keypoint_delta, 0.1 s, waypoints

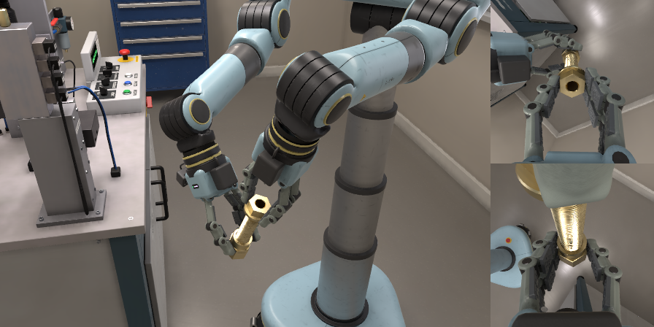R -11 506 555, 38 85 -37, -71 1 -70, 36. L 21 400 521, -25 93 29, 76 37 -54, 32. Camera 1471, 0 53 85, 100 0 0

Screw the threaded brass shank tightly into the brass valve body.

R500499502473500471524498522 L500500500473488515529511488
